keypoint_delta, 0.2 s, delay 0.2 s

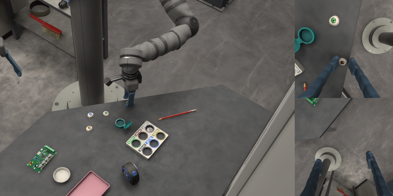R -463 1053 879, 0 100 0, -96 0 -29, 124. L 13 1231 928, 0 100 -1, -25 1 97, 28. Camera 2048, 6 79 61, 100 -7 0

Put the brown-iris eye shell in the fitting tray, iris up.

L499502509502502488502497488
